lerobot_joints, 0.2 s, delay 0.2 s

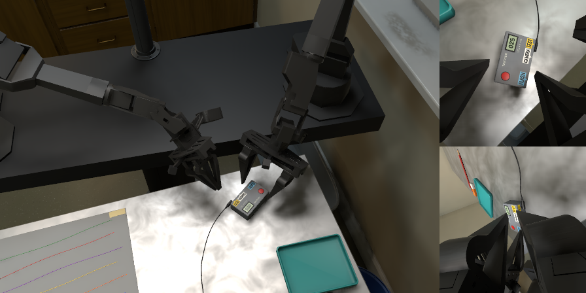R joints 72 41 68 -43 36 -31, 344 126 68, 58 48 -66, -49 -44 -75, 13. L joints 38 -1 133 23 16 148, 353 216 40, 36 -42 -83, -76 -65 0, 66. Camera 808 79 861, -58 7 -81, 17 98 -3
{"right_j1.pos": 71.6, "right_j2.pos": 40.8, "right_j3.pos": 67.7, "right_j4.pos": -43.4, "right_j5.pos": 35.7, "right_j6.pos": -31.4, "right_grip.pos": 20, "left_j1.pos": 37.6, "left_j2.pos": -1.1, "left_j3.pos": 133.2, "left_j4.pos": 23.5, "left_j5.pos": 16.3, "left_j6.pos": 147.5, "left_grip.pos": 100}

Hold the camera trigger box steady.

{"right_j1.pos": 71.7, "right_j2.pos": 43.4, "right_j3.pos": 67.9, "right_j4.pos": -46.0, "right_j5.pos": 33.2, "right_j6.pos": -28.2, "right_grip.pos": 20, "left_j1.pos": 38.1, "left_j2.pos": 3.9, "left_j3.pos": 132.6, "left_j4.pos": 29.3, "left_j5.pos": 12.5, "left_j6.pos": 141.8, "left_grip.pos": 100}
